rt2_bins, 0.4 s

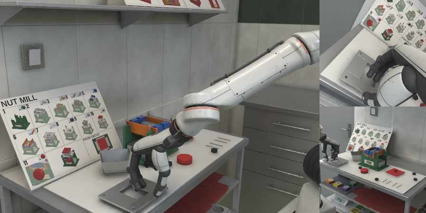R 422 353 61, 4 1 -100, 98 18 4, 38, tips 21 37 177, 34 96 178, 9 96 178, -14 57 94, -30 56 85. Base. Camera -190 907 530, 69 -67 -27, -69 -72 2

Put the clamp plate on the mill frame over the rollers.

0 129 128 128 128 128 128 184 128 128 128 128 128 128 128 128 128 128 128 128 128 128 128 128 128 128
